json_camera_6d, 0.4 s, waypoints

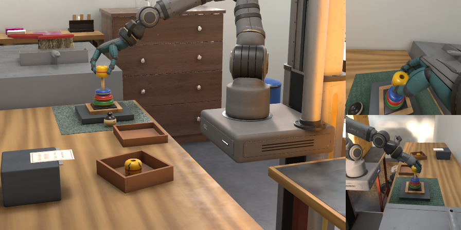R -214 -135 1602, -18 95 -25, -94 -9 34, 30, tips 13 17 104, 21 59 105, 5 60 106. Base. Camera 449, 0 -96 -27
{"arm": {"position": [-0.214, -0.135, 1.602], "rotation": [-0.299, -0.292, -0.909, -0.937, -0.091, 0.337], "gripper": 0.030, "thumb": [0.013, 0.017, 0.104], "index": [0.021, 0.059, 0.105], "middle": [0.005, 0.060, 0.106]}, "base": [0.000, 0.000, 0.000]}

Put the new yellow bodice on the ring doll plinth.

{"arm": {"position": [-0.213, -0.124, 1.605], "rotation": [-0.300, -0.292, -0.908, -0.937, -0.091, 0.338], "gripper": 0.015, "thumb": [0.013, 0.040, 0.098], "index": [0.019, 0.049, 0.103], "middle": [0.005, 0.048, 0.101]}, "base": [0.000, 0.000, 0.000]}
